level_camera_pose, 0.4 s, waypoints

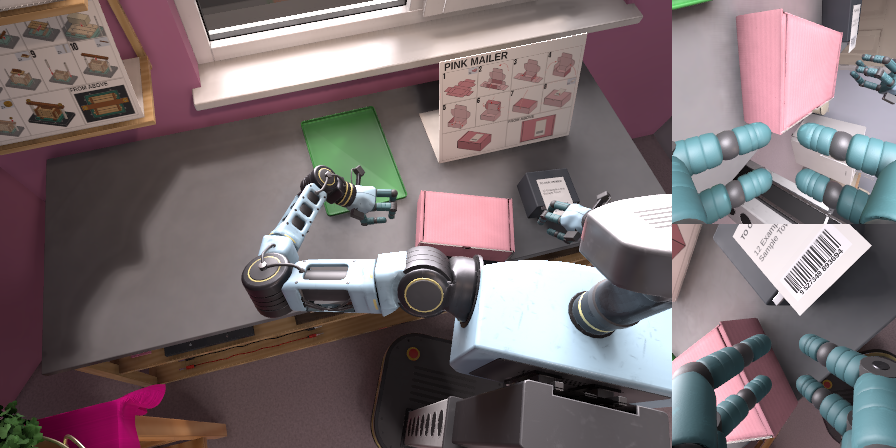R 538 1060 494, -24 87 43, 72 46 -52, 20, tips 19 -17 130, 19 19 130, -19 18 130, -19 -18 130. L 134 1040 509, 82 56 -7, 56 -83 -6, 15, tips 19 16 109, 19 -16 109, -19 -16 109, -19 16 109. Base. Camera 1956, -1 91 42, 100 1 0
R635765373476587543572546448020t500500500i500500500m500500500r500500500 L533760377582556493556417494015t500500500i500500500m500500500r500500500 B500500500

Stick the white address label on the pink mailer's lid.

R645769375487579560526561425025t500496501i500501501m500503502r500497502
